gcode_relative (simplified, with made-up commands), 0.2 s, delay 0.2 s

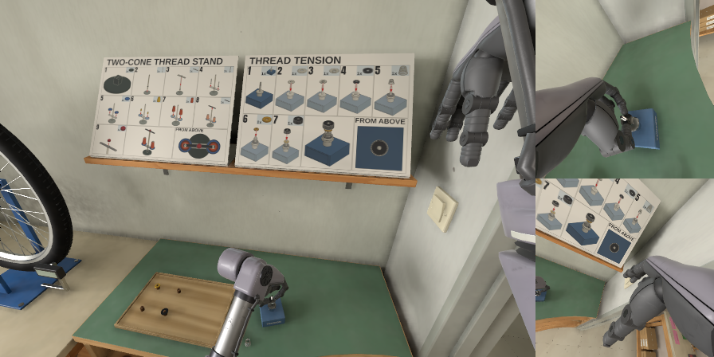R 592 -59 611, 0 0 -100, 100 0 0, 96, tips 15 -12 123, 26 105 124, 5 106 125, -16 106 122, -40 102 103. L 659 223 64, -2 0 -100, -89 46 1, 9, tips 15 -28 108, 22 -59 109, 5 -44 68, -12 -41 60, -27 -39 54. Base. Head 25 25. Camera 243 40 688, 82 39 -42, 43 -90 0

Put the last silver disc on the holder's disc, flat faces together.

T2 G91 G1 X0.0 Y0.0 Z-3.9 A0.0 B0.0 C0.0 S5.9
